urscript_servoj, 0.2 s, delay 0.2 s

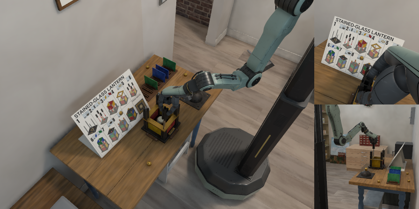R joints -67 8 112 -28 -87 69, 372 470 270, 3 36 -93, 100 -4 1, 8, tips 20 37 148, 21 75 149, 8 54 76, -14 52 67. Torso joints 822. Base. Camera -16 1113 1285, 34 -51 -79, -82 -57 1
servoj([-1.1623, 0.1334, 1.9574, -0.4871, -1.5110, 1.2096])
rq_move(237)
set_thumb([0.020, 0.037, 0.148])
set_index([0.021, 0.075, 0.149])
set_middle([0.008, 0.054, 0.076])
set_ring([-0.014, 0.052, 0.067])
set_torso([0.822])
set_base([0.000, 0.000, 0.0000])

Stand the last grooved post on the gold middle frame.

servoj([-1.1619, 0.1243, 1.9476, -0.4877, -1.4930, 1.2194])
rq_move(255)
set_thumb([0.022, 0.051, 0.144])
set_index([0.023, 0.063, 0.146])
set_base([0.000, 0.000, -0.0001])
